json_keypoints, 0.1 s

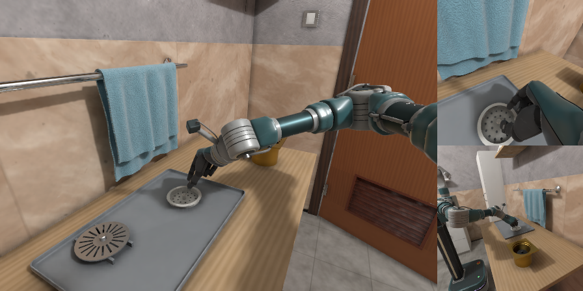R 587 -269 64, 39 30 -87, 61 -79 0, 12, tips 15 27 124, 16 66 125, 6 44 74, -10 40 66, -21 39 60. Base. Camera 245 181 418, 45 -80 -40, -87 -50 2
{"arm": {"points": [540.5, -305.6, 168.7, 576.9, -256.4, 64.2, 596.7, -282.1, 64.1], "thumb": [15.1, 27.3, 124.5], "index": [15.5, 65.9, 125.4], "middle": [6.3, 43.5, 74.0], "ring": [-9.7, 40.2, 66.1], "little": [-21.4, 39.2, 59.7]}, "base": [0.0, 0.0, 0.000]}

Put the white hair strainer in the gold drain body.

{"arm": {"points": [542.4, -299.1, 155.6, 577.3, -250.4, 50.4, 597.2, -276.3, 50.1], "thumb": [15.2, 27.0, 124.5], "index": [15.5, 66.4, 125.0], "middle": [6.2, 43.5, 74.1], "ring": [-9.7, 40.9, 65.4], "little": [-21.2, 39.3, 59.8]}, "base": [0.0, -0.1, 0.000]}
